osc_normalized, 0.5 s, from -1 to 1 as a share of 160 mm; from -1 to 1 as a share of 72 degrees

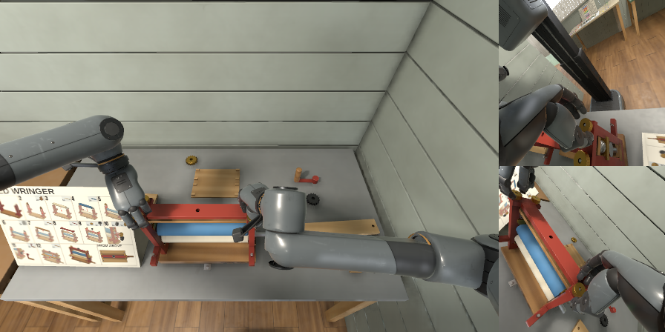R 422 -8 290, -1 -1 -100, 92 40 -1, 35, tips 16 21 124, 26 72 125, 6 73 124, -13 40 67. L 422 292 293, 1 1 -100, 84 54 1, 35, tips 17 -21 124, 26 -72 125, 6 -73 124, -13 -40 67. Base. Head 0 50. Camera 127 -1 851, 64 0 -77, 0 -100 0

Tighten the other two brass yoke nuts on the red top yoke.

[-0.005, -0.004, 0.006, 0.000, 0.001, 0.741, 0.27, 0.000, 0.000, 0.000, 0.000, 0.000, 0.000, 0.000, 0.000, 0.000, 0.000, 0.000, 0.000, 0.000, -0.007, -0.002, -0.005, -0.001, 0.658, 0.26, 0.000, 0.000, 0.000, 0.000, 0.000, 0.000, 0.000, 0.000, 0.000, 0.000, 0.000, 0.000, 0.000, 0.000, 0.000, 0.000, 0.000]
